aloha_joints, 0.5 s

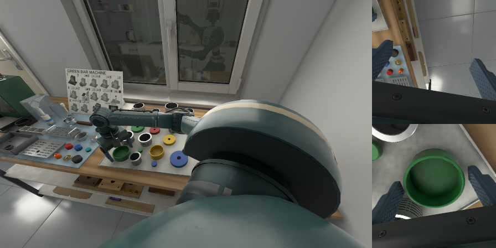R joints 55 35 -54 81 59 -97 41, 527 -238 31, 0 -1 -100, 11 99 -1, 92. L joints 121 13 -99 73 -60 97 -121, 480 31 352, 0 0 -100, 0 100 0, 110. Torso joints 320. Base. Head -60 40. Camera 72 -74 518, 38 -66 -64, -87 -50 0
[2.116, 0.221, -1.731, 1.269, -1.054, 1.698, -2.104, 1.00, 0.953, 0.609, -0.951, 1.407, 1.036, -1.701, 0.714, 0.83, 0.320, 0.000, 0.000, 0.000, -1.046, 0.699]

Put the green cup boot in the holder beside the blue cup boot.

[2.116, 0.221, -1.731, 1.269, -1.054, 1.698, -2.104, 1.00, 0.953, 0.609, -0.951, 1.408, 1.036, -1.701, 0.714, 0.60, 0.320, 0.000, 0.000, 0.000, -1.045, 0.699]
